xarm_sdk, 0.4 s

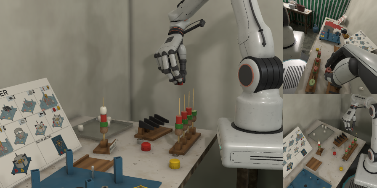R 329 -287 245, -24 15 -96, 50 87 1, 15, tips 21 48 177, 34 84 178, 9 84 178, -14 58 87, -31 57 78. Base. Camera 278 1291 522, 13 -97 -21, -99 -13 0
arm.set_servo_cartesian([328.8, -287.2, 245.3, 179.4, -16.6, 150.2])
arm.set_gripper_position(94)
arm.move_thumb(21.4, 47.8, 176.6)
arm.move_index(33.7, 84.0, 177.9)
arm.move_middle(9.0, 84.4, 178.3)
arm.move_ring(-13.8, 57.9, 86.5)
arm.move_little(-30.5, 57.3, 78.4)
base.move(0.0, 0.0, 0.0)

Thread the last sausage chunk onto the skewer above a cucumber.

arm.set_servo_cartesian([275.7, -287.3, 243.6, 179.3, -17.4, 162.1])
arm.set_gripper_position(1)
arm.move_thumb(22.1, 52.4, 175.6)
arm.move_index(33.2, 81.3, 177.1)
arm.move_middle(8.9, 82.6, 177.7)
arm.move_ring(-13.9, 58.0, 86.2)
arm.move_little(-30.1, 57.3, 78.4)
base.move(-0.1, 0.0, 0.0)
